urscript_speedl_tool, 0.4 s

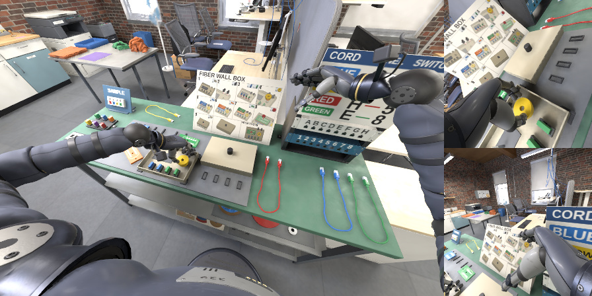R 225 229 423, -71 65 27, 9 -30 95, 96, tips 15 -12 123, 21 106 124, 4 106 125, -13 107 122, -28 104 102. L -171 509 384, 0 100 0, -73 0 -68, 38, tips 15 -24 124, 24 -78 125, 7 -77 125, -10 -40 66, -22 -39 59. Base. Camera 562, 0 76 65, 100 0 0

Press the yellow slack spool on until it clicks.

speedl(in_tool([0.000, 0.000, 0.000, 0.00, 0.00, 0.00]), a=5) # right
rq_move(0) # right
set_thumb([0.000, 0.000, 0.000]) # right
set_index([0.000, 0.000, 0.000]) # right
set_middle([0.000, 0.000, 0.000]) # right
set_ring([0.000, 0.000, 0.000]) # right
set_little([0.000, 0.000, 0.000]) # right
speedl(in_tool([0.001, 0.000, -0.029, 0.00, 0.00, 0.00]), a=5) # left
rq_move(87) # left
set_thumb([0.000, -0.001, 0.000]) # left
set_index([-0.002, 0.014, 0.001]) # left
set_middle([0.000, 0.010, 0.000]) # left
set_ring([0.000, 0.000, 0.000]) # left
set_little([0.000, 0.000, 0.000]) # left
set_base([0.000, 0.000, 0.000])
